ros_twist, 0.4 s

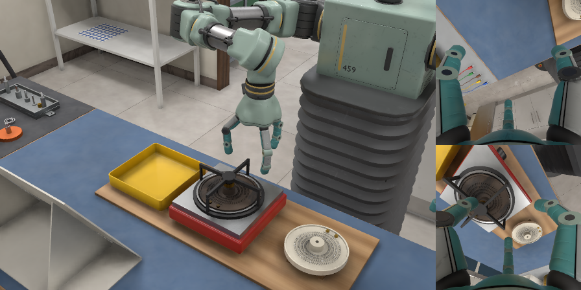R 488 -90 173, 0 0 -100, -32 95 0, 100, tips 0 -62 146, 48 28 147, -48 28 147. L 528 369 239, 0 0 -100, 0 -100 0, 142, tips 0 82 147, 71 -41 147, -71 -41 147. Base. Camera 1244 338 779, -68 -48 -56, -57 82 0

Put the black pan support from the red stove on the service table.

right_twist: {linear: {x: 0.068, y: -0.069, z: -0.006}, angular: {x: 0.01, y: 0.00, z: 0.58}}
right_gripper: {position: 0.069}
right_thumb: {thumb_x: 0.000, thumb_y: 0.027, thumb_z: 0.000}
right_index: {index_x: -0.028, index_y: -0.017, index_z: 0.000}
right_middle: {middle_x: 0.028, middle_y: -0.017, middle_z: 0.000}
left_twist: {linear: {x: 0.000, y: 0.000, z: 0.000}, angular: {x: 0.00, y: 0.00, z: 0.00}}
left_gripper: {position: 0.142}
left_thumb: {thumb_x: 0.000, thumb_y: 0.000, thumb_z: 0.000}
left_index: {index_x: 0.000, index_y: 0.000, index_z: 0.000}
left_middle: {middle_x: 0.000, middle_y: 0.000, middle_z: 0.000}
cmd_vel: {linear: {x: 0.000, y: 0.000}, angular: {z: 0.000}}
